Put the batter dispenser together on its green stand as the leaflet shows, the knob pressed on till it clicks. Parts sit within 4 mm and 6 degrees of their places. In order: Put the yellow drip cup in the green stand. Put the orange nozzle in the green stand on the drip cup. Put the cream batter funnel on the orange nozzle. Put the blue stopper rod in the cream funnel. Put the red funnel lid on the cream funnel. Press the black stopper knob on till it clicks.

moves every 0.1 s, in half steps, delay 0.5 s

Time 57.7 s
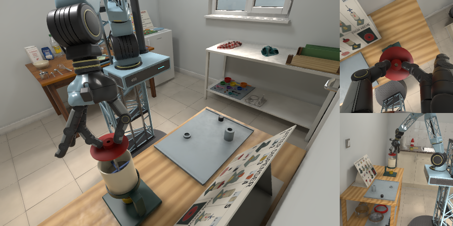C536 R451580336507595469403500477027t500474676i530609670m500524678r470604671e449446451

R500530500
R500534500
R500534500
R500530500
R500522500
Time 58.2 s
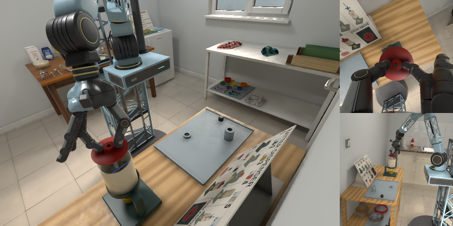C536 R451585336509595469403502477027t500474676i530609670m500524678r470604671e448447448

R500514500
R500508502
R500506500
hold
hold
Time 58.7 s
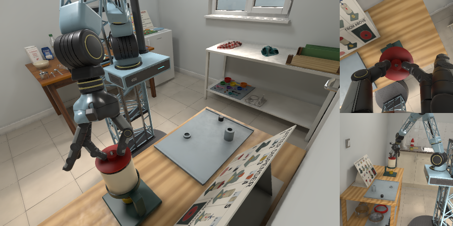C536 R451594336509595470403502477027t500474676i530609670m500524678r470604671e448450443

hold
R500498500502500500500t500502499i500503498m500497499
Rt500501500i500501500m500499500
Rt500499500m500501500
hold
Rt500499500i500499501m500501500
